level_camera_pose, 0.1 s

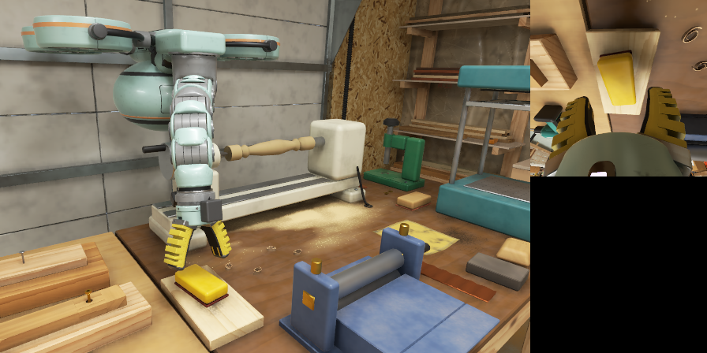R -109 320 576, 8 97 -24, 71 11 69, 67. Camera 405, 1 28 96, 100 -3 0
R473580394508597476571511569067

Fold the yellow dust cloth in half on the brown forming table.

R474580394509597476570511570066
